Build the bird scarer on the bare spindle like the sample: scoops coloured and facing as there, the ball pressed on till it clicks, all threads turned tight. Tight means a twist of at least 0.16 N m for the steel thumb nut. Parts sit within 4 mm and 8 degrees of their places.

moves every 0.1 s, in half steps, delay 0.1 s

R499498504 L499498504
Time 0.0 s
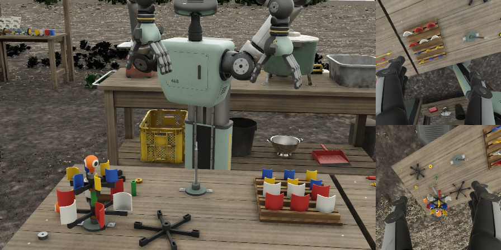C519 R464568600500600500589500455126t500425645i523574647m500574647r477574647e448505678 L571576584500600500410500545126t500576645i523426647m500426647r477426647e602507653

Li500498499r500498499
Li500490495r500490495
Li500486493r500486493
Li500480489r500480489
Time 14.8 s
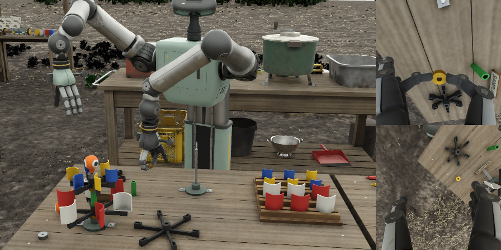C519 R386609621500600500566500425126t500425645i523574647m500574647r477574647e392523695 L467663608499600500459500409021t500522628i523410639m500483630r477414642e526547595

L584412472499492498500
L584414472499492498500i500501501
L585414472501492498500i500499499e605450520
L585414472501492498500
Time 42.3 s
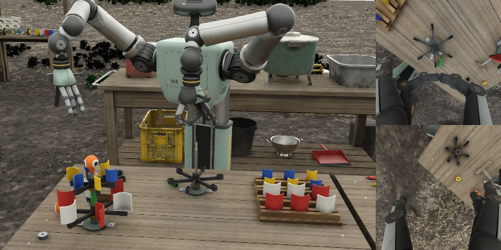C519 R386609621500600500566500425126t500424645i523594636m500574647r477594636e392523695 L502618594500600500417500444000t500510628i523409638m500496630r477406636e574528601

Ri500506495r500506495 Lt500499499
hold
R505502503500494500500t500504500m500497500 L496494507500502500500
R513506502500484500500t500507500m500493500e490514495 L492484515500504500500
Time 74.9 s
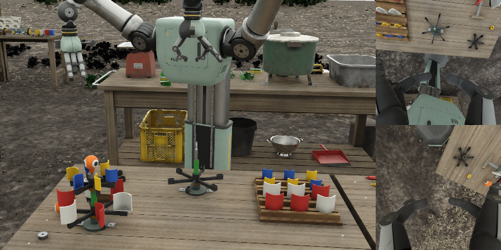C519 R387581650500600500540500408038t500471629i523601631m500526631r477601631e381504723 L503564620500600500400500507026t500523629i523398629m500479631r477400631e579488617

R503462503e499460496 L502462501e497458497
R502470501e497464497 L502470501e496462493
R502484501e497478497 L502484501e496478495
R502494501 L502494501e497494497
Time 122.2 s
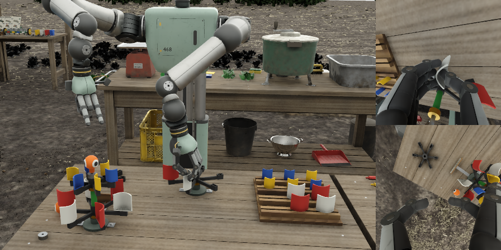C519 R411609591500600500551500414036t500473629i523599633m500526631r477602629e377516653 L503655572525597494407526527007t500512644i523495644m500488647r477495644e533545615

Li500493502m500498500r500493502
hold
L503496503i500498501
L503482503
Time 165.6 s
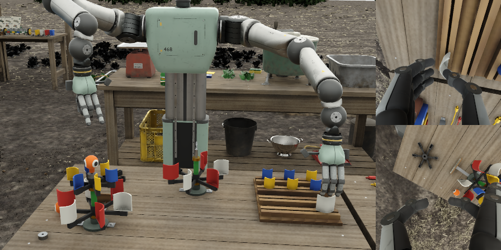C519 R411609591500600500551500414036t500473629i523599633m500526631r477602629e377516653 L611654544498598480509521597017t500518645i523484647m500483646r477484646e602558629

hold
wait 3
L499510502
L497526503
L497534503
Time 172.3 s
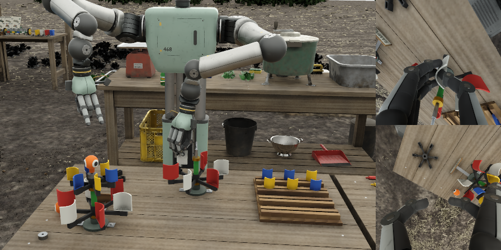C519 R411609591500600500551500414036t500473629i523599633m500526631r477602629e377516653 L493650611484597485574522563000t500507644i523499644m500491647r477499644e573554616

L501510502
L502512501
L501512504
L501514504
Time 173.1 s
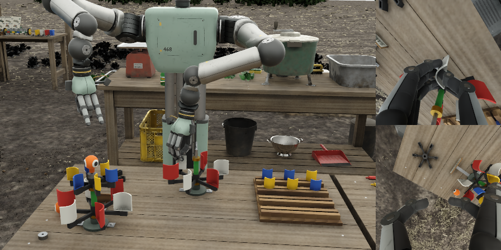C519 R411609591500600500551500414036t500473629i523599633m500526631r477602629e377516653 L492655611483597484575523562000t500507644i523499644m500491647r477499644e572558616

hold
hold
hold
L503498503
L506498505500504500500
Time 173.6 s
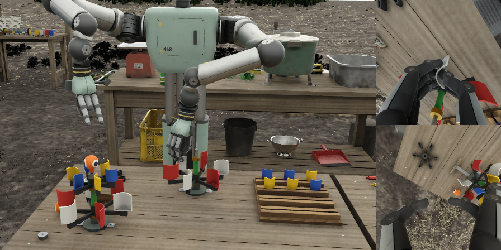C519 R411609591500600500551500414036t500473629i523599633m500526631r477602629e377516653 L492656611483597484575523562000t500507644i523499644m500491647r477499644e572558616

L509498508500512500500
L514498512500520500500
L519498513500526500500
L521498514500528500500
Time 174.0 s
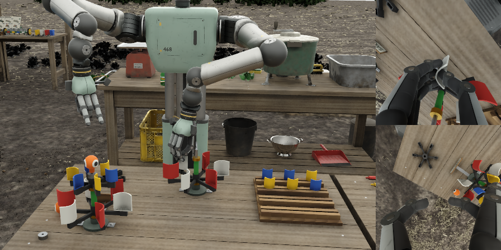C519 R411609591500600500551500414036t500473629i523599633m500526631r477602629e377516653 L494656613482597486581523554000t500507644i523499644m500491647r477499644e574558616

L521498514500528500500e523490506
L518498511500522500500e520490504
L511498507498516501500t500492497i500503499m500512495e511492503
L506500505t500497499i500501500m500504499r500501500e507500502
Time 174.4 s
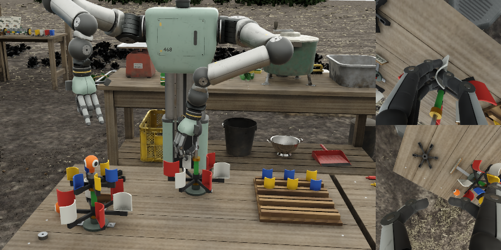C519 R411609591500600500551500414036t500473629i523599633m500526631r477602629e377516653 L498655615479597490590523537000t500507644i523499644m500491647r477499644e580556618

L502500501500502500500t500501500i500499500m500499500r500499500
hold
Lt500501500i500499500r500499500
Lt500501500i500499500m500500499r500498500
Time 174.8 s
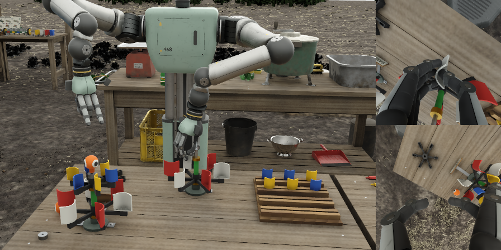C519 R411609591500600500551500414036t500473629i523599633m500526631r477602629e377516653 L498656615479597490591523536001t500508645i523498645m500489647r477498644e580556618

Lt500503500i500497500m500497500r500496500
Lt500508500i500490501m500493500r500491501
Lt500510500i500488502m500492500r500489502
Lt500507500m500496499r500490502
Li500494501
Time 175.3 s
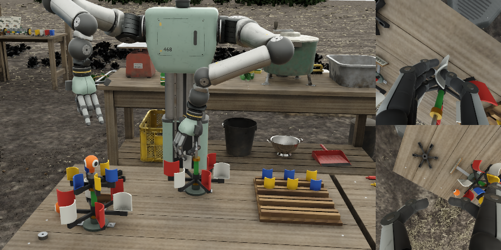C519 R411609591500600500551500414036t500473629i523599633m500526631r477602629e377516653 L498656615479597490590523536012t500514645i523490646m500484647r477491645e580556618

Lm500501500r500496501
R501500504t500499500m500501500 L501496502i500498500
R505512509500494500500 L501484502
R508528519500486500500 L502466501
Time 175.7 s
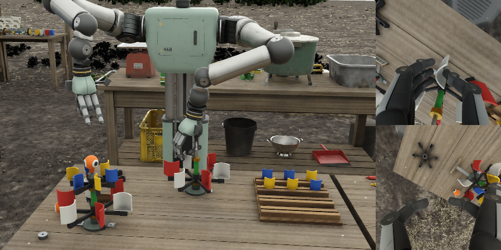C519 R411609591500600500551500414036t500473629i523599633m500526631r477602629e377516653 L498656615479597490590523536017t500518645i523484647m500483647r477484646e580556618

R514556531500474500500 L506444500
R517580541500464500500 L513426496502496499500
R519596549500456500500e494526494 L535416485503490497500e533440511
R522602552499454498500e489558491 L560412471505484496500e551436522
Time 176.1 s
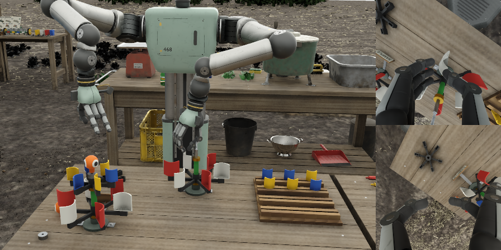C519 R413621596500600500566501425037t500472629i523599633m500527631r477602629e375521652 L499645615479597490590523537017t500518645i523484647m500483647r477484646e582549618

R525602553499452498500e486574490 L579420459507480496500e562446533
R524602551500454500500e489580491 L588438454509478495500e561460536
R524606551500454500500e493588492 L595446450508474493500
R522606550499456498500e496584495 L599454449508474493500
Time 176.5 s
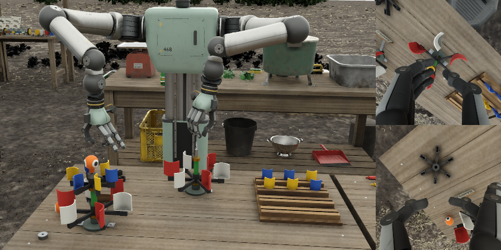C519 R418644607500600500588500452037t500472629i523599633m500527631r477602629e372535651 L514628606483598492584518551017t500518645i523484647m500483647r477484646e595537625

R517600543499462498500e506564492 L599456449508474491500e542458535
R513588536500468500500e510560491 L600458450508474491500e529446533
R509564522498480501500e506554498 L599458449506474492500e521454529
R504540511498492499500e502538501 L601460448506472492500e514458525
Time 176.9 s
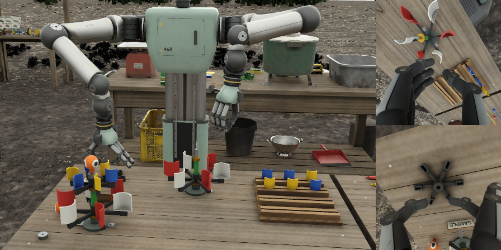C519 R422668616500600501598500481037t500472629i523599633m500527631r477602629e373553649 L539617594490599496571510569017t500518645i523484647m500483647r477484646e607526635

R501518504 L601462448505472490500e508464519
R499506504500500500500 L603462447505472490500e502472512
L594470452504474493500e493474504
L587480457503478491500e487476500
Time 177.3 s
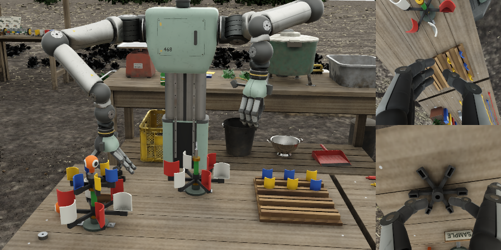C519 R422672617500600500599500483037t500472629i523599633m500527631r477602629e373555650 L558610584495600499558504582017t500518645i523484647m500483647r477484646e609521638

L563494468502484493500e485488492
L535508483501490496500
L515508495
L502502501
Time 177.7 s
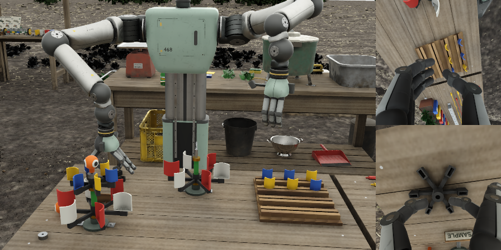C519 R422671617500600500598500483037t500472629i523599633m500527631r477602629e373555650 L572609577499600501546500589017t500518645i523484647m500483647r477484646e607519639

R501498502
hold
hold
hold
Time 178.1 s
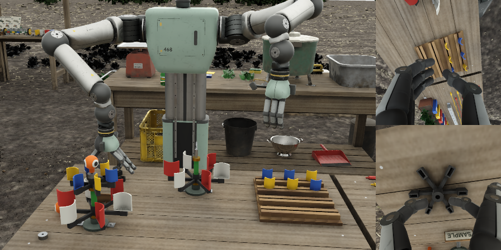C519 R422671617500600500598500483037t500472629i523599633m500527631r477602629e373555650 L572609577500600500547500588017t500518645i523484647m500483647r477484646e607519639

hold
L497498503
hold
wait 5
R499512498
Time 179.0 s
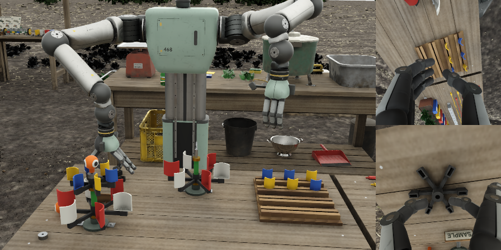C519 R422671617500600500598500483037t500472629i523599633m500527631r477602629e373555650 L572609577500600500547500588017t500518645i523484647m500483647r477484646e607519638

R498526494500502500500
R499530496
R500528500t500502500m500498500
R501518502t500506500m500495500
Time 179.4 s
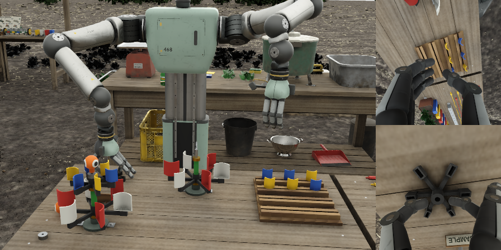C519 R422676616500600500598500482037t500472629i523599633m500527631r477602629e375558649 L572609577500600500547500588017t500518645i523484647m500483647r477484646e607519638

R499508504t500505500m500495500
Rt500504500m500495500
Rt500503500m500495500
Rm500495500
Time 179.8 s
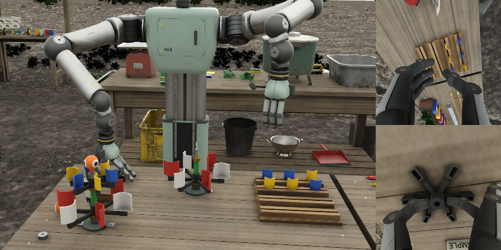C519 R422679616500600500598500482028t500476629i523599633m500522631r477602629e375560648 L572609577500600500547500588017t500518645i523484647m500483647r477484646e607519638

Rt500503500m500495500
Rt500503500m500495500
Rt500500499m500498499
Rt500502498i500502498m500495497r500496503
R499498502t500504497i500498501m500492495r500494505
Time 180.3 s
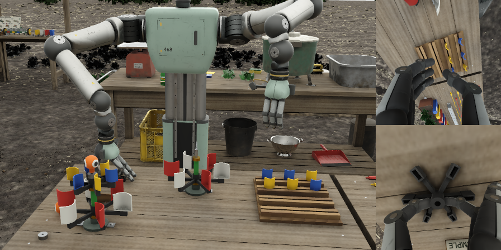C519 R422679616500600500598500482022t500478629i523598633m500518631r477602630e375560648 L572609577500600500547500588017t500518645i523484647m500483647r477484646e607519638

R498484501i500495504m500491495r500494505
R502466499t500506497i500495504m500490496r500494505
R520444496500494500500i500496503r500494505
R541426491500488500500t500506498m500490496r500493505
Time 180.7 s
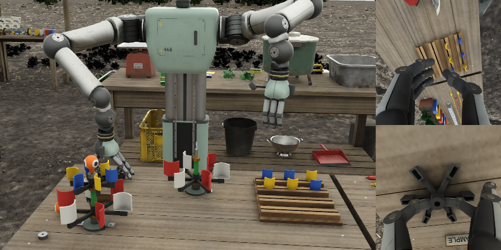C519 R423674616500600500598500482020t500479628i523592638m500516630r477595635e374558649 L572609577500600500547500588017t500518645i523484647m500483647r477484646e607519638

R568418483500482500500i500498501m500490495r500493504e533458465
R585424478500476500500i500498501r500493504e556460449 L501500502
R597428474500472500500r500493504e568462443
R601434475500470500500i500497502r500493504e574468448
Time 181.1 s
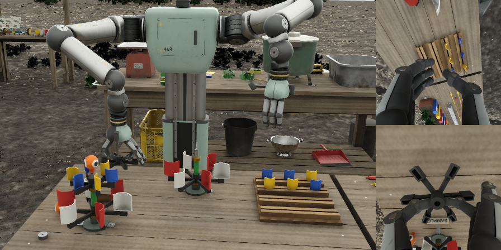C519 R441656611500600500600500501020t500479629i523589640m500516631r477586641e384547640 L572609577500600500547500588017t500518645i523484647m500483647r477484646e607519638

R603436475500470500500i500496503r500493504e583466449
R603438475500470500500e588468454
R603438475500470500500i500499500r500496502e592466459
R603438475502468499500i500502498e592466465
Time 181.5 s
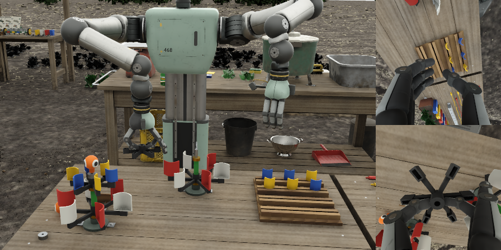C519 R460644606500600500598500520020t500479629i523586642m500516631r477580644e397542632 L572609576500600500547500588017t500518645i523484647m500483647r477484646e607519638

R603436473499468498500e594458473
R601442475499470498500e601446482
R603440473499470498500e607448488
R603442473500470500500e607462494
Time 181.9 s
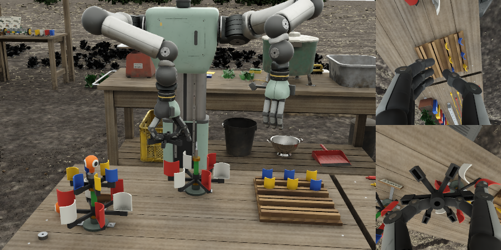C519 R483631600500600500590500543020t500479629i523583643m500516631r477578645e418532626 L572609576500600500547500588017t500518645i523484647m500483647r477484646e607519638

R597450476500472500500e602476500
R594458478499472498500e600482505
R571478485499478498500
R543498491498486499500
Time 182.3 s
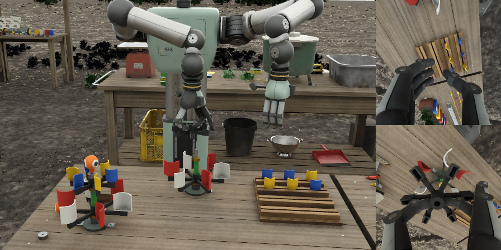C519 R504621594500600501579500561020t500479629i523583643m500516631r477578645e440525626 L572609576500600500547500588017t500518645i523484647m500483647r477484646e607519638

R516510497
R500512500
R494510502
R497508503500500500500
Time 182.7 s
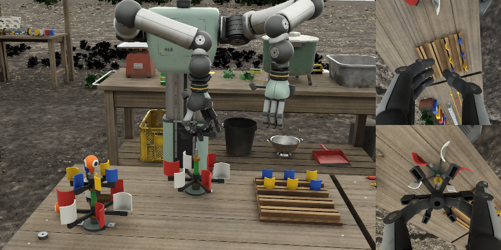C519 R508624593500600500577500564020t500479629i523583643m500516631r477578645e446526626 L572609576500600500547500588017t500518645i523484647m500483647r477484646e607519638

hold
hold
hold
R497498503
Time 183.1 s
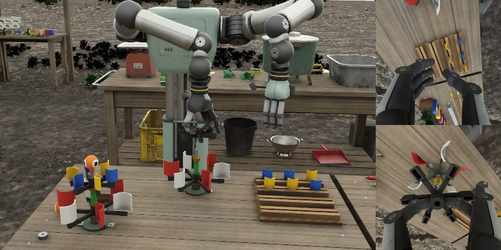C519 R508624593500600500577500564020t500479629i523583643m500516631r477578645e447527626 L572609577500600500547500588017t500518645i523484647m500483647r477484646e607519638

hold
hold
R497498503
R495498504
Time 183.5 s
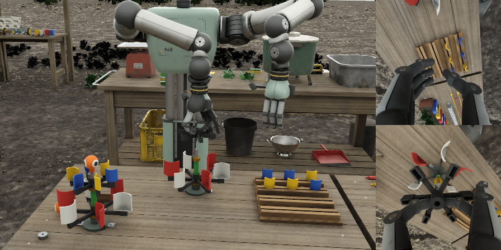C519 R508625593500600500577500564020t500479629i523583643m500516631r477578645e447527626 L572609576500600500547500588017t500518645i523484647m500483647r477484646e607519638

hold
hold
hold
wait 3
R498510507502500501500
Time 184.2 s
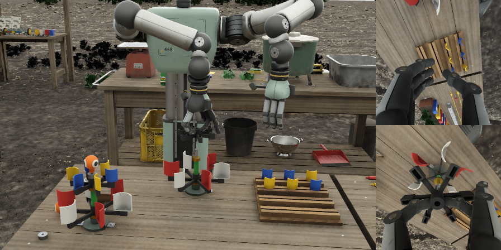C519 R508625593500600500577500564020t500479629i523583643m500516631r477578645e446527626 L572609576500600500547500588017t500518645i523484647m500483647r477484646e607519638

R499522509505498503500
R499534509504498501500 L499498502
R497540505
R497538503502500499500
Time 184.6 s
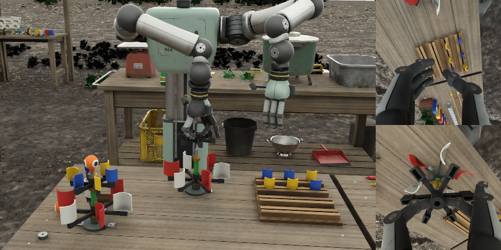C519 R508632594499600503576499565020t500479629i523583643m500516631r477578645e448532626 L572609576500600500547500588017t500518645i523484647m500483647r477484646e607519638

R497534505
R499528504
R499522502
R497528503498500501500
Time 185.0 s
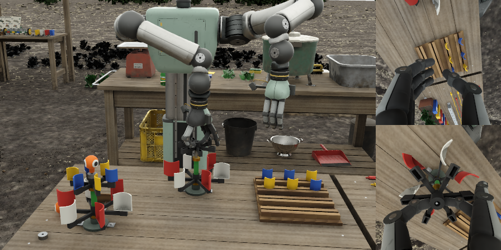C519 R508638594499600504576498565020t500479629i523583643m500516631r477578645e449536625 L572609576500600500547500588017t500518645i523484647m500483647r477484646e607519638

R497536503
R499530502
R499518502
hold
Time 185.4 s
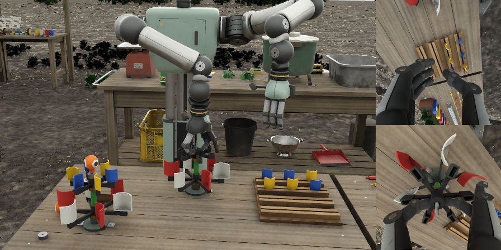C519 R508644594499600503576499565020t500479629i523583643m500516631r477578645e450540625 L572609576500600500547500588017t500518645i523484647m500483647r477484646e607519638

hold
hold
R497500503t500504498i500504497m500492496
Rt500501500i500502499m500497499
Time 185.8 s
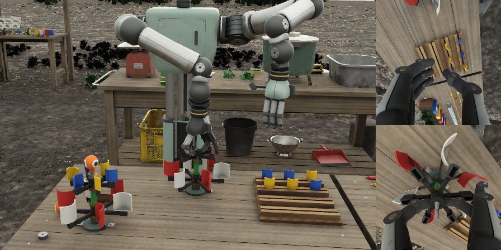C519 R508645594499600503576499565020t500479629i523583643m500516630r477578645e450541625 L572609576500600500547500588017t500518645i523484647m500483647r477484646e607519638

Rt500499500i500501500m500500501
Rm500501500
R499498502t500499500m500501500
Rt500499500m500501500
Rt500497500i500503498m500504500r500504498
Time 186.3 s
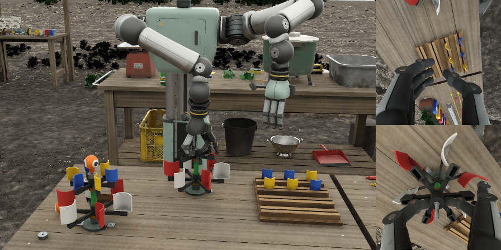C519 R508645594499600503576499565023t500477629i523584643m500518631r477578645e450541625 L572609576500600500547500588017t500518645i523484647m500483647r477484646e607519638

Rt500492501i500508495m500509499r500511494
Rt500492501i500513491m500507500r500514492
Rt500495501i500513491m500505500r500516490
Ri500509493r500513491
Rt500499500i500507494r500510492
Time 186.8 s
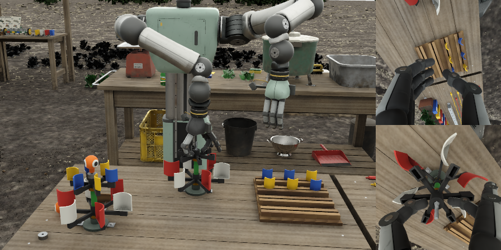C519 R508645594499600503576499565036t500471629i523595636m500525631r477592638e450541625 L572609577500600500547500588017t500518645i523484647m500483647r477484646e607519638

R497496503t500500499r500506495
R497484503i500503497
R497468503t500499500i500502498m500501500r500504497
R489444504t500500501r500502498
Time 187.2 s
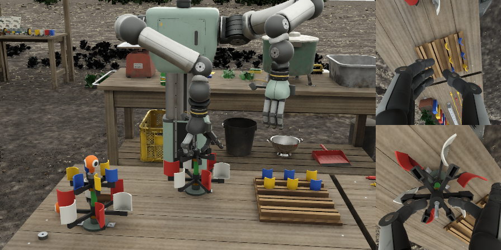C519 R508644594499600503576499565038t500470629i523601631m500526631r477601631e450540625 L572609576500600500547500588017t500518645i523484647m500483647r477484646e607519638

R476422503t500501500e476446503
R453410504m500501500
R431408508499500498500r500502498
R417416509498500499500r500503497
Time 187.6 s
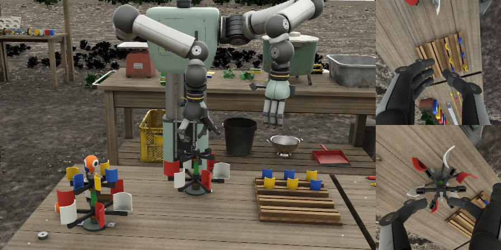C519 R501626595499600503576499565038t500471629i523602629m500527631r477600631e438526626 L572609576500600500547500588017t500518645i523484647m500483647r477484646e607519638

R409422509e416442520
R407430510498500501500e423434530
R417444509e432444531
R440472508500500500500e452470521
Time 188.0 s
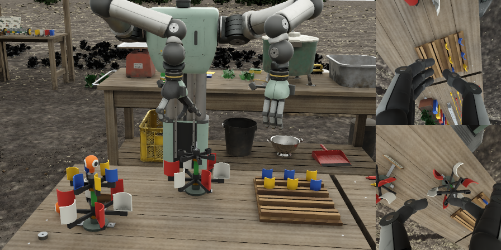C519 R484612596500600500576500565038t500471629i523602629m500527631r477601631e423515630 L572609576500600500547500588017t500518645i523484647m500483647r477484646e607519638

R464498507e473498506
R482506503500500500500e489508499
Re499504498
hold
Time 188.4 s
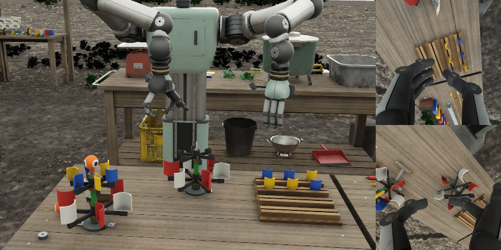C519 R475609597500600500576500565038t500471629i523602629m500527631r477601631e415512633 L572609577500600500547500589017t500518645i523484647m500483647r477484646e607519638

hold
B500500501
B503497508
B508493521
